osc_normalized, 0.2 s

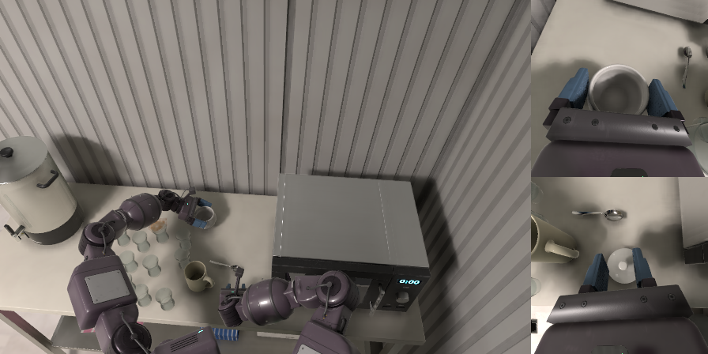R 515 120 88, 65 34 -68, 47 -88 0, 40. L 745 408 66, 33 -84 -44, -93 -37 2, 87. Camera 41 -244 1362, 58 31 -75, 47 -88 0

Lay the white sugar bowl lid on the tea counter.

[-0.037, -0.015, 0.193, 0.000, 0.000, 0.000, 0.16, -0.001, 0.000, -0.021, 0.000, 0.000, 0.000, -0.64]
